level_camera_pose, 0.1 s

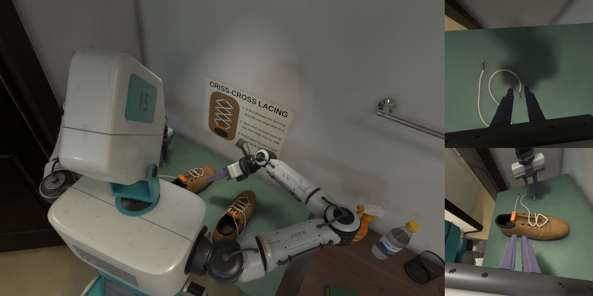R 25 757 619, -68 71 18, 59 39 71, 12. L -215 886 826, -1 100 0, 46 0 89, 26. Base. Camera 924, 6 68 73, 100 -9 0
R506689405432571518559539571012 L446722457499600500546500589026 B500500500

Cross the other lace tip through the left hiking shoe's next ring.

L448724457500600500555500583026
